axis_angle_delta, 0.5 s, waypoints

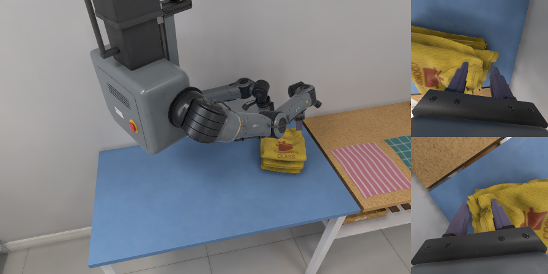R 686 -184 937, 18 -10 -98, -74 -66 -7, 47. L 585 -68 938, 21 -13 -97, 74 66 7, 46. Base. Camera -355 -734 1895, 46 57 -68, 75 -66 -4

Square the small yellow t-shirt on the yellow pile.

right position: -0.1 -0.1 0.8
left position: 0.0 -0.1 0.8; rotation: 0.36 0.92 -0.19 0.1
base: 0.0 0.0 0.0
